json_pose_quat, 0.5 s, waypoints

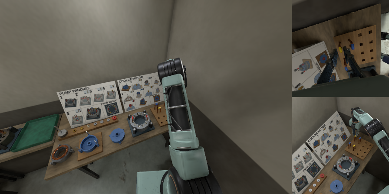R 640 -92 90, 0 0 -100, -95 -32 0, 24. Base. Camera 3 131 695, 74 -4 -67, -5 -100 0
{"arm": {"position": [0.640, -0.092, 0.090], "rotation": [0.000, -0.813, 0.582, -0.001], "gripper": 0.024}, "base": [0.000, 0.000, 0.000]}

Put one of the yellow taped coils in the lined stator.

{"arm": {"position": [0.640, -0.092, 0.073], "rotation": [0.001, -0.813, 0.582, -0.002], "gripper": 0.007}}
